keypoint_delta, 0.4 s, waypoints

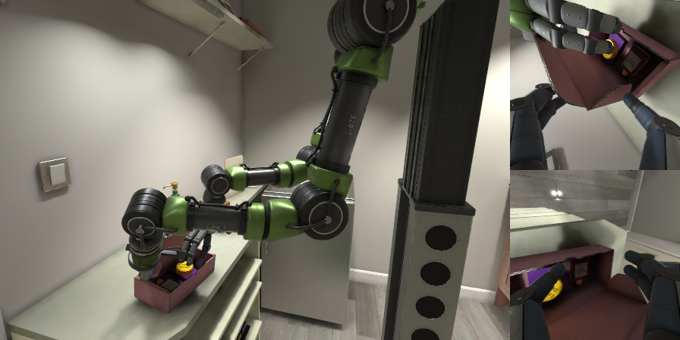R -176 430 728, -33 79 -52, -15 -59 -79, 85, tips 0 -52 145, 12 50 146, -12 50 147. L -256 374 678, -14 49 86, -20 84 -51, 83, tips 0 51 146, 12 -51 147, -12 -48 147. Base. Camera 540, 0 23 97, 100 0 0

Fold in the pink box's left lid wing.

R516481575506508497501476479t500487498i500500500m500501500 L514500487522504503537496501t500501500i500502500m500498500 B500500500
